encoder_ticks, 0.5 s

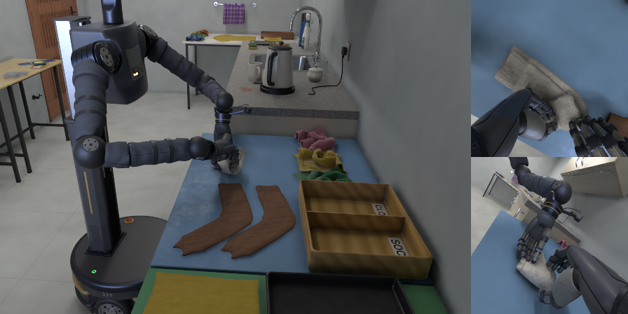R joints 20 51 -38 101 104 -42 -62, 484 -153 48, 16 41 -90, 33 84 44, 46, tips 15 16 124, 21 77 126, 4 78 125, -12 78 122, -27 80 109. L joints 51 18 -72 93 61 -74 144, 463 -91 36, -13 -85 -52, -19 -49 85, 6, tips 15 -37 125, 21 -57 125, 4 -57 126, -13 -58 121, -28 -60 109. Torso joints 686. Base. Camera 697 -1381 670, -12 89 -43, 99 15 2
2280,2626,1619,3193,3233,1565,1342,46,15,16,124,21,77,126,4,78,125,-12,78,122,-27,80,109,2624,2247,1231,3107,2740,1201,3687,6,15,-37,125,21,-57,125,4,-57,126,-13,-58,121,-28,-60,109,686,0,0,2048

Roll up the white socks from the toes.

2308,2598,1575,3167,3164,1566,1383,42,15,18,124,21,76,125,4,76,125,-13,76,122,-27,78,109,2624,2247,1230,3106,2740,1201,3687,7,15,-37,125,21,-59,126,4,-58,126,-13,-58,121,-28,-60,109,686,0,0,2048
